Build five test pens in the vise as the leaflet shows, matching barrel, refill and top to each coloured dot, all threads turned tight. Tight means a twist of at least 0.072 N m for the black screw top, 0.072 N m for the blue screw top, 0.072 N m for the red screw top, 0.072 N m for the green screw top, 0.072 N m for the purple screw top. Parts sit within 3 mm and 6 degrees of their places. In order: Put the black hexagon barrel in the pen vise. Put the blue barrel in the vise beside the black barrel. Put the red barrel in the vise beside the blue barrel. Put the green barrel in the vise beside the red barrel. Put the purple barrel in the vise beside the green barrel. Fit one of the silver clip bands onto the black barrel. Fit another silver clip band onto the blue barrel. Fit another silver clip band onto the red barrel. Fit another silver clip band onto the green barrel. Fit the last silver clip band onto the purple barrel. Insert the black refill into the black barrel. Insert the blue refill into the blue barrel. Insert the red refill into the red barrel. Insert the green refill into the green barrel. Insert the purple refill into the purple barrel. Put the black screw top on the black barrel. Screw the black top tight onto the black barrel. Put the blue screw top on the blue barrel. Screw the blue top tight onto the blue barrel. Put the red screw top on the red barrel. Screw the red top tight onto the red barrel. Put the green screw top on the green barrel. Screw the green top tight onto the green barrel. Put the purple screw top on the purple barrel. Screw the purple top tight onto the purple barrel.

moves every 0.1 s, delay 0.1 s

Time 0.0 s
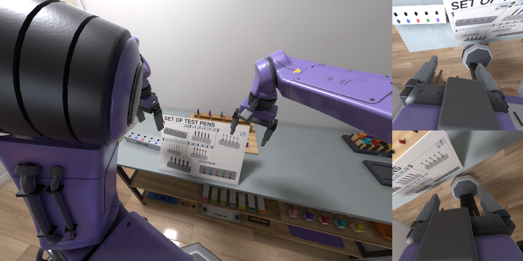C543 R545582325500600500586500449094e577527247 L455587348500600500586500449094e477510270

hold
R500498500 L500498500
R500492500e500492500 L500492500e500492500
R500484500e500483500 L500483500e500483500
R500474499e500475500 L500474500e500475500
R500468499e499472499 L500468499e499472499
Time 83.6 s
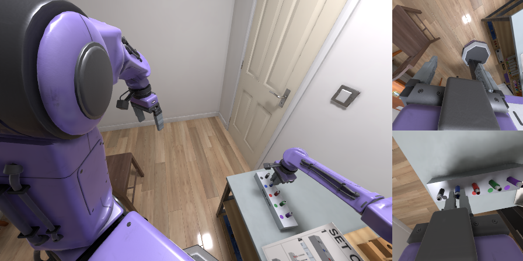C543 R603666325500600500512500401013e610582246 L455586348500600500586500449094e471507269

R500509500
hold
hold
hold
hold
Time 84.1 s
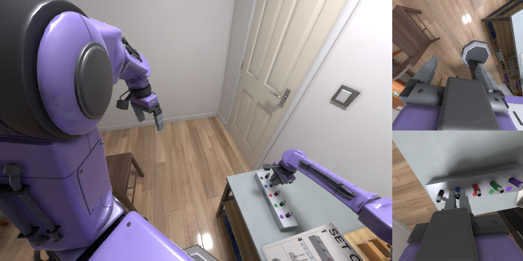C543 R603668325500600500512500401013e610583247 L455586348500600500586500449094e471507269

R500501500500500500519
hold
R500501500
hold
R501493498
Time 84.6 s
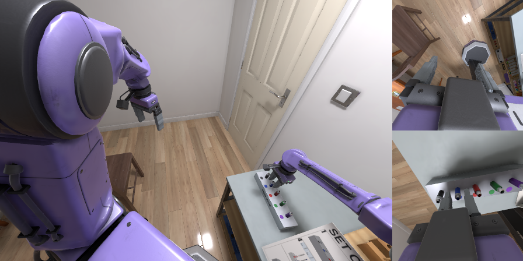C543 R603668325500600500512500401032e610583246 L455586348500600500586500449094e471507269

R504481494
R514473484
R527474469500499500500e527482466
R538483455e532489456
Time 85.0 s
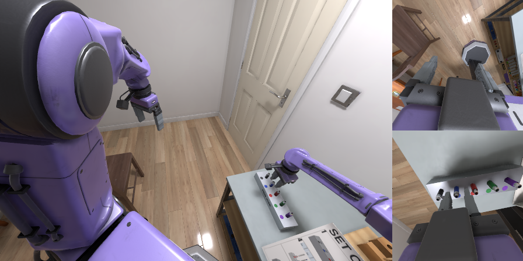C543 R605662322500600501512501401032e614579241 L455587348500600500586500449094e471507269

R544491447499498500500e532493448
R546497445e528495446
R547499445e523497446
R546500445499499500500e520498447
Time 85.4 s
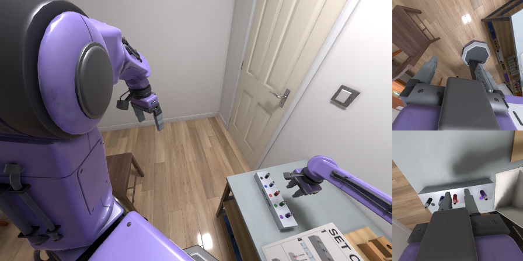C543 R619659306500600501514501401032e624577224 L455587348500600500586500449094e471507270

R546500444499498500500e515499446
R546500444e512499447
R545501443e508501447
R543501442500499500500
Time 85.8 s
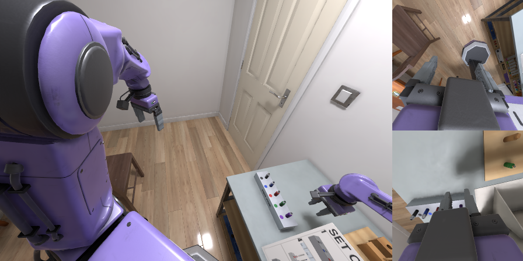C543 R635659287500600500515500401032e629577206 L455587348500600500586500449094e471507269

R540501440500498500500
R536500438
R533500437499498500500
R530501435
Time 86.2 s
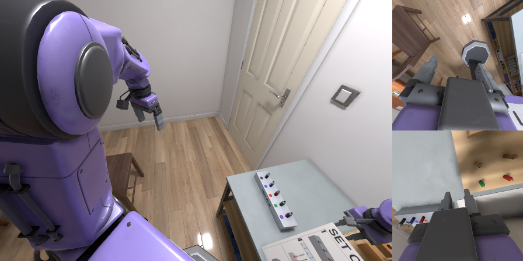C543 R648659267500600501517501402032e628577187 L455587348500600500586500449094e471507269

R527501434499499500500
R525501433499499500500
R523501433499498500500
R523502433
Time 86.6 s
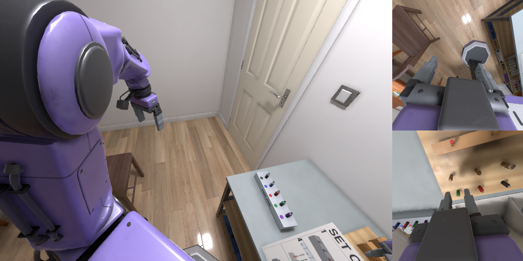C543 R657659245500600500519500402032e624578170 L455587348500600500586500449094e471507269

R523502433500498500500
R523506434e480504464
R522514438e483501472
R517522451499499500500
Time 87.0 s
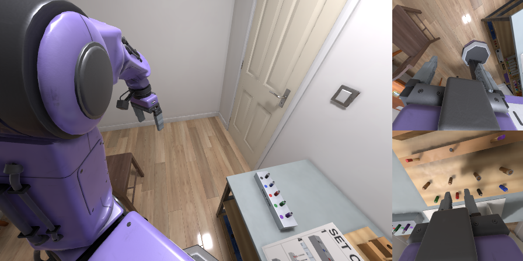C543 R665661223500600501521501402032e617580157 L455587348500600500586500449094e471507270

R511529469
R505525487
R501516497
R500506500
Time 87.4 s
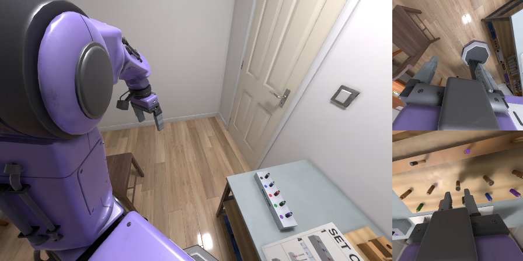C543 R668669212500600500522500402032e616580156 L455587348500600500586500449094e471507270

hold
hold
hold
R500507500
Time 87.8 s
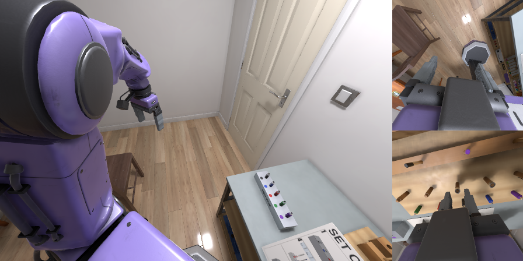C543 R669670213500600500522500402032e617580157 L455587348500600500586500449094e471507270

R500514501
R500518500
R500517500
R500511500
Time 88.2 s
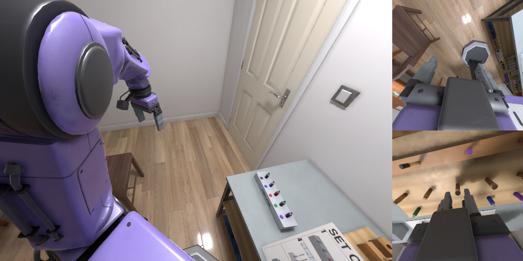C543 R669674213500600500522500402032e618580159 L455587348500600500586500449094e471507269

hold
hold
hold
R500500499500500500468
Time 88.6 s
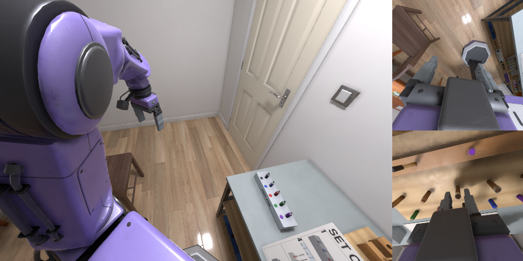C543 R669676213500600500522500402032e618580159 L455587348500600500586500449094e471507269

hold
hold
hold
R500497500
R500486501
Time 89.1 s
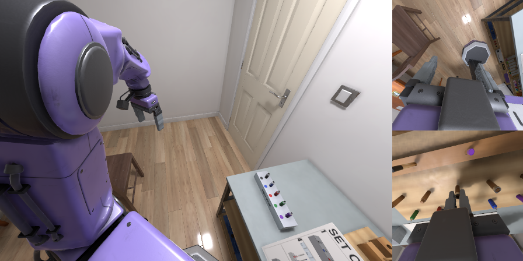C543 R669676212500600500522500402013e618580159 L455587348500600500586500449094e471507269

R500471501
R500453501
R498441501
R494436508
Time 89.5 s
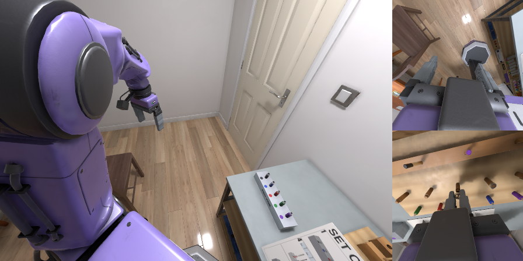C543 R668666213500600500522500402013e615580154 L455587348500600500586500449094e471507269

R488439518
R478454534500501501500
R470471547
R464487556500502501500
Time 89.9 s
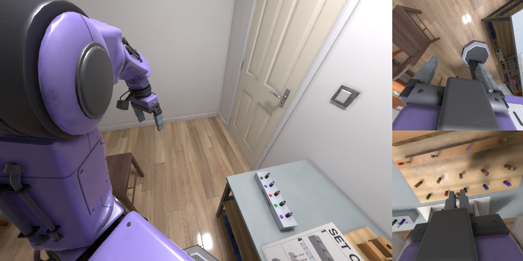C543 R664647219500600501521500402013e615579154 L455587348500600500586500449094e471507270

R462495559
R461499559500502500500
R461500559
R461500559
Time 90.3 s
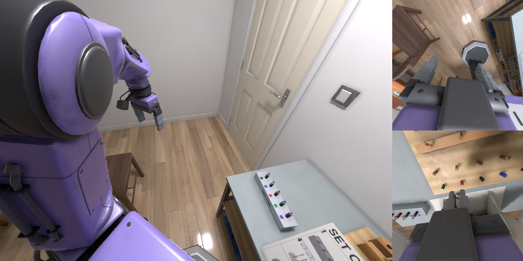C543 R652645239500600500519500402013e621578163 L455587348500600500586500449094e471507269

R462500559500501500500
R462500559500502500500
R462501559
R461500559501502501500
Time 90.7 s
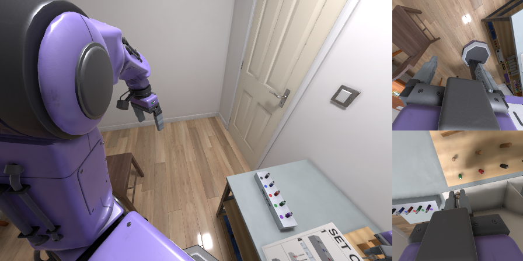C543 R639646258501600499517499401013e627576179 L455587348500600500586500449094e471507269

R461500558e509497555
R462500558501502500500e505498556
R462500558e501499560
R462500559501502500500e497498561
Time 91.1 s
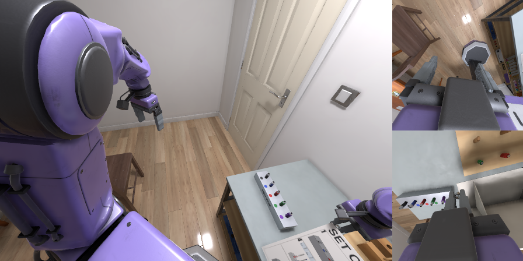C543 R626646278500600499515499401013e629575198 L455587348500600500586500449094e471507269

R461500560501502500500e493498560
R461500559e488498560
R462501559501502500500e483499561
R465509554e481505556
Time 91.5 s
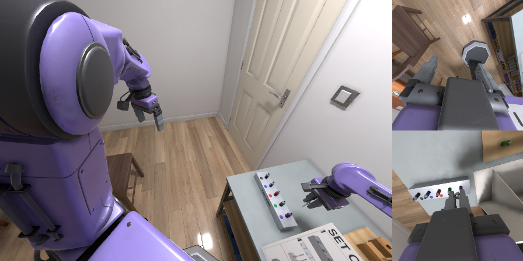C543 R613647298500600499513499401013e626575219 L455587348500600500586500449094e471508269

R469516548
R480525533
R490528517
R498522505
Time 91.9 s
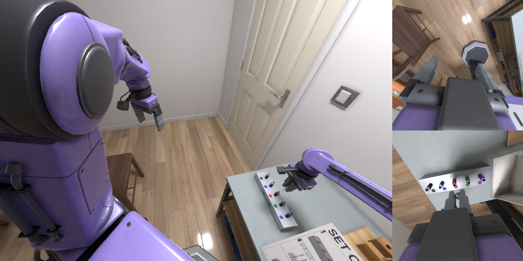C543 R603652312500600499512499401013e620578233 L455588348500600500586500449094e471507269

hold
hold
hold
hold
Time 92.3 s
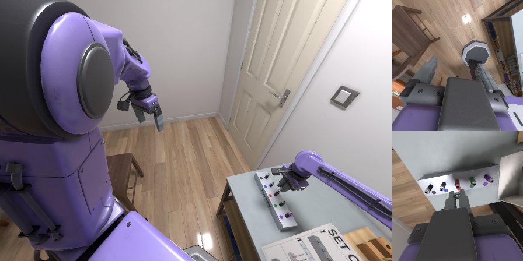C543 R603656313500600500512500401013e619579234 L455587348500600500586500449094e471507270

R501509500
R501517500e499511501
R502523500
R502522500
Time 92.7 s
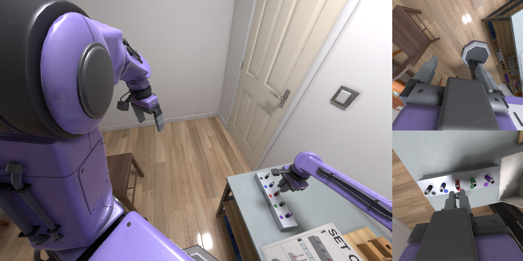C543 R603659313500600500512500401013e619581234 L455587348500600500586500449094e471508269

R502518500
R501515500
hold
hold
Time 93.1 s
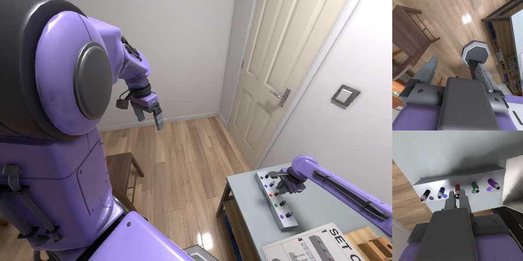C543 R604665313500600500512500401013e618583235 L455586348500600500586500449094e471507269

hold
hold
R500505500
R500509500
R500509500
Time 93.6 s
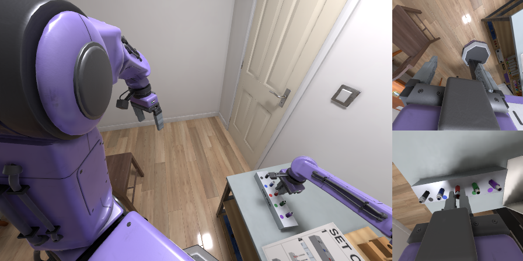C543 R604666313500600500512500401013e618583235 L455586348500600500586500449094e471507269

hold
hold
hold
R500501500500501500519
hold
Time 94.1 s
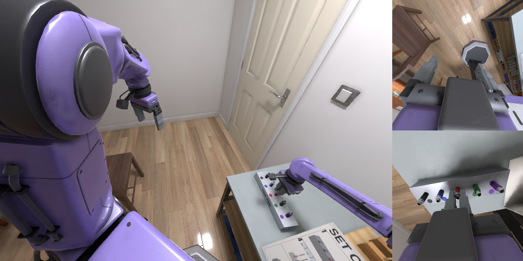C543 R604667313500600500512500401013e618584236 L455586348500600500586500449094e471507269

R500501500
hold
R500492500
R500479500e503492496
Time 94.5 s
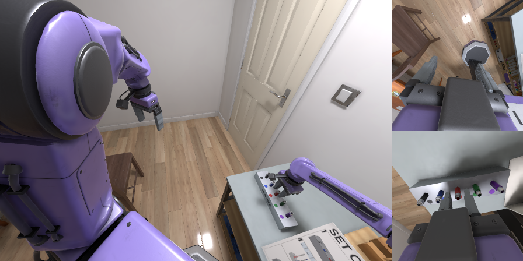C543 R604668313500600500511500401032e618584235 L455586348500600500586500449094e471507269

R502462497e507485490
R504449492
R511450480500499500500
R520461465
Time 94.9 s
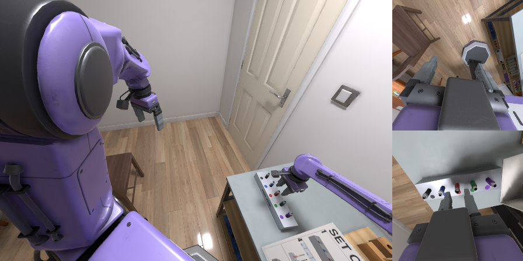C543 R605656312500600500511500401032e621578231 L455587348500600500586500449094e471507269

R528478450499498500500e521489448
R533491442e520498439
R535497439
R535501438499499500500
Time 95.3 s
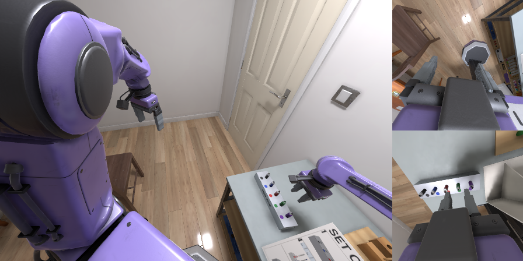C543 R614648296500600501513501401032e628575212 L455587348500600500586500449094e471507270

R534501438499498500500
R533501438
R534501438
R535501438499499500500
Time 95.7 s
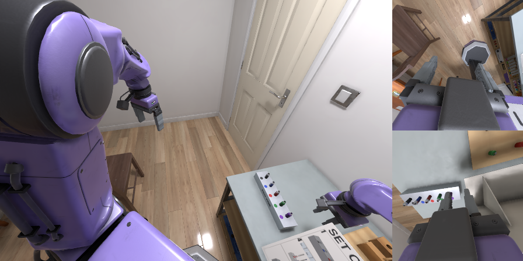C543 R625648276500600501515501401032e629575191 L455587348500600500586500449094e471507269

R535502438499498500500
R534501438
R534501438
R534501438499499500500
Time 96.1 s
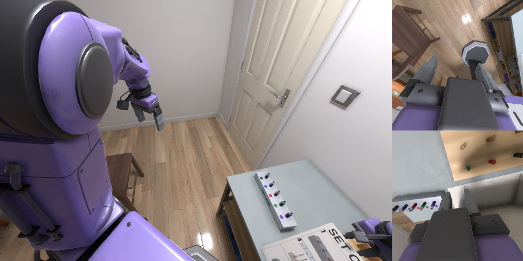C543 R637648256500600501517501401032e624577172 L455587348500600500586500449094e471507270

R535501438499498500500
R535502438
R535501438e477503462
R534501439500499500500
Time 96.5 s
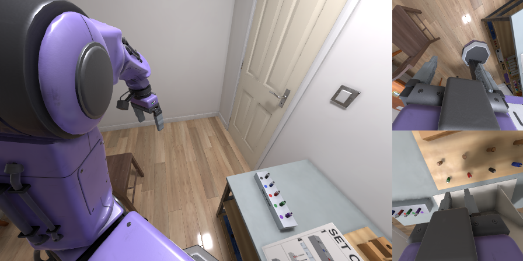C543 R648649235500600500518500402032e617580157 L455587348500600500586500449094e471507270

R534500439
R534500439500498500500
R534501439
R534501439499498500500
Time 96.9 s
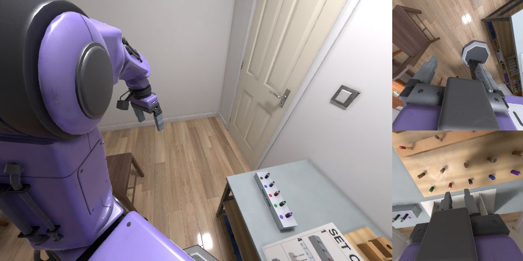C543 R660649215500600501520501402032e609580147 L455587348500600500586500449094e471507270

R533505441
R532513445
R525528456
R515546473
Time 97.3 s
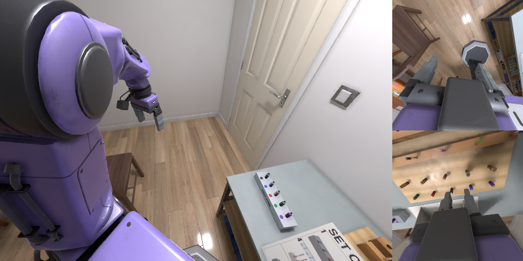C543 R671651196499600501521501402032e606581144 L455587348500600500586500449094e471507270

R507553488
R502549497500499499500
R500534500
R499518501
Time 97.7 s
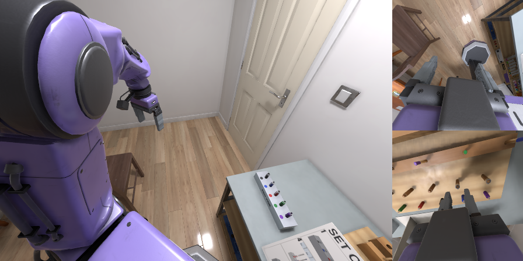C543 R674667190499600500522500402032e609582147 L455587348500600500586500449094e471507269

hold
hold
hold
hold
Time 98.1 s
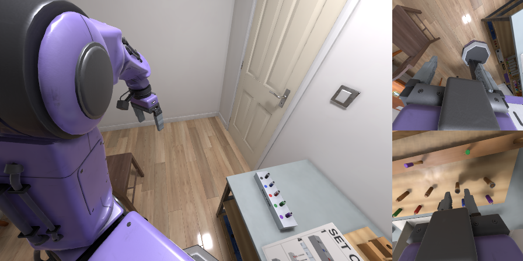C543 R673670191500600500522500402032e609582147 L455587348500600500586500449094e471507269

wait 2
R500507500
R500513500
R500518500
R500516500
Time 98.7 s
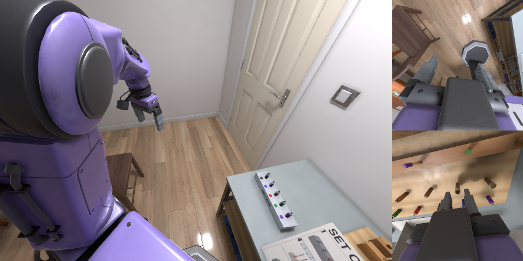C543 R674673191500600500522500402032e610582149 L455587348500600500586500449094e471507270

R500511500
hold
hold
hold
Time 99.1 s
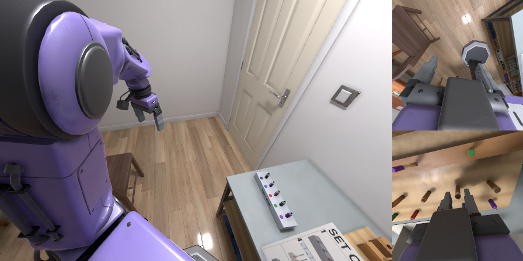C543 R674676191500600500522500402032e611582150 L455587348500600500586500449094e471507269

hold
hold
R500500500499500500468
hold
hold
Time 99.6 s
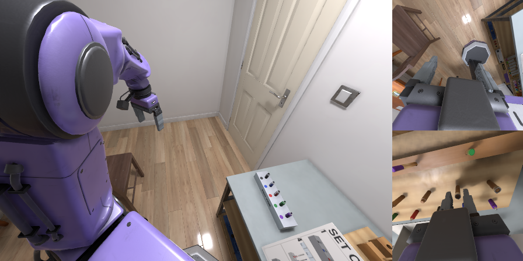C543 R673676191500600500522500402013e611582150 L455587348500600500586500449094e471507270

hold
R500493500
R500480500
R500462500
